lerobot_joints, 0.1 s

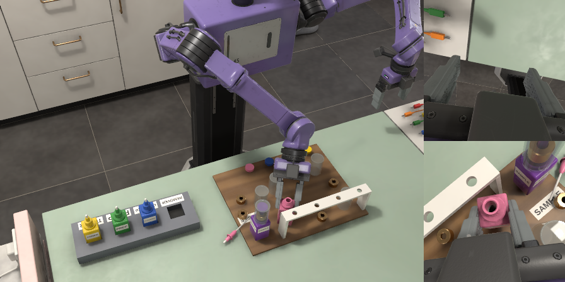R joints 125 7 38 93 -78 -72 138, 621 -138 927, 57 -39 -72, -56 -83 0, 39. L joints 152 70 31 117 -42 -101 67, 432 339 981, 0 0 -100, 0 -100 0, 94. Torso joints 711. Base. Camera 1214 -629 1971, -62 28 -73, 41 91 0
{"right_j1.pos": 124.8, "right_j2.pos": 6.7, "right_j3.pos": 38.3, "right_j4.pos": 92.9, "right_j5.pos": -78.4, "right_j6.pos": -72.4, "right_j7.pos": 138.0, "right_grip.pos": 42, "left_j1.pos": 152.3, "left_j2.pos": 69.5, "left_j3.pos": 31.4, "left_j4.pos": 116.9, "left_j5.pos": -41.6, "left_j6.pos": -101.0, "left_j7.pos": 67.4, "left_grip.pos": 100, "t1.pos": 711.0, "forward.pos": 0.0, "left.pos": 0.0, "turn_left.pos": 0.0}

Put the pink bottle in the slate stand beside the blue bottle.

{"right_j1.pos": 126.3, "right_j2.pos": 6.5, "right_j3.pos": 38.8, "right_j4.pos": 94.5, "right_j5.pos": -77.3, "right_j6.pos": -73.2, "right_j7.pos": 138.9, "right_grip.pos": 31, "left_j1.pos": 152.4, "left_j2.pos": 69.6, "left_j3.pos": 31.4, "left_j4.pos": 116.9, "left_j5.pos": -41.7, "left_j6.pos": -101.0, "left_j7.pos": 67.4, "left_grip.pos": 100, "t1.pos": 711.1, "forward.pos": 0.0, "left.pos": 0.0, "turn_left.pos": 0.0}
